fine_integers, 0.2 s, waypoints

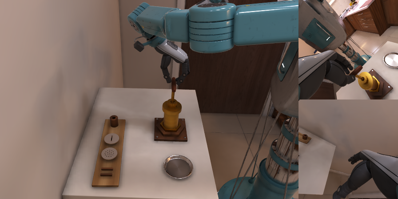R 468 -67 290, 0 0 -100, 100 0 0, 96, tips 15 -13 123, 21 106 124, 4 106 125. L 445 201 224, 0 -2 -100, 94 35 -1, 14, tips 16 -32 124, 24 -62 125, 5 -59 125. Base. Camera 208 888 657, 35 -74 -58, -90 -44 1
46775,-6717,28976,-22212,-22216,10,9600,1494,-1252,12283,2122,10562,12425,404,10632,12533,44497,20094,22415,17885,25710,-210,1399,1561,-3178,12397,2363,-6207,12502,547,-5948,12504,0,0,0

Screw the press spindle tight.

46772,-6701,28974,-22214,-22217,12,9600,1500,-1198,12309,2123,10560,12426,403,10630,12534,44515,20114,23297,11935,28925,-178,2322,1561,-2625,12398,2365,-6663,12505,543,-6615,12509,-13,19,1
